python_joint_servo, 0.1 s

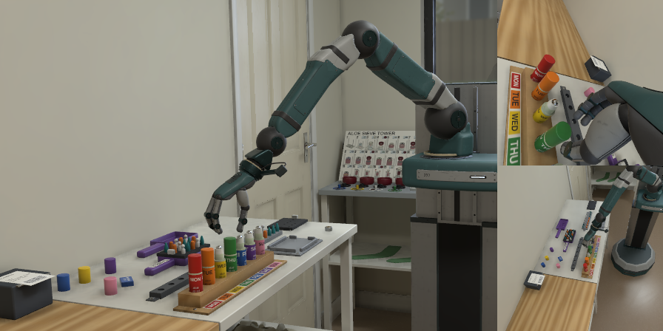R joints 39 44 96 0 0, 571 -395 138, 4 -4 -100, 78 -63 6, 38, tips 15 20 124, 21 73 125, 4 73 125. Torso joints 736. Base. Camera 1925 463 487, -86 -50 -12, -50 86 -4
arm.servo_j([0.681, 0.772, 1.669, -0.002, 0.001])
arm.gripper.move(0.038)
arm.move_thumb(0.015, 0.020, 0.124)
arm.move_index(0.021, 0.073, 0.125)
arm.move_middle(0.004, 0.073, 0.125)
torso.move(0.736)
base.move(0.000, 0.000, 0.000)

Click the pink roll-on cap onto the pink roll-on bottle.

arm.servo_j([0.743, 0.732, 1.688, 0.020, 0.000])
arm.move_index(0.022, 0.073, 0.125)
